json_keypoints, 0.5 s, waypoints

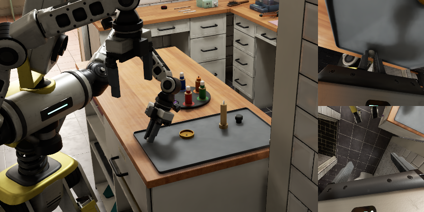R 404 5 432, 0 0 -100, 0 100 0, 110. L 143 366 27, -18 -46 -87, 93 -37 0, 16. Base. Camera 1071 -747 848, -56 71 -43, 80 60 -5
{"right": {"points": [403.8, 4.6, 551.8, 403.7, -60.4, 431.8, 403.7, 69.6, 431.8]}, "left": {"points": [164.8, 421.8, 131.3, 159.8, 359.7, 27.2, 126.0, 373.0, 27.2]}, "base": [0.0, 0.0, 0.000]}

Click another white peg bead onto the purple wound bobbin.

{"right": {"points": [403.6, 4.7, 551.9, 403.5, -60.3, 431.9, 403.6, 69.7, 431.9]}, "left": {"points": [77.1, 558.8, 169.5, 97.8, 502.0, 65.3, 77.8, 498.4, 65.3]}, "base": [-0.1, 0.0, 0.000]}
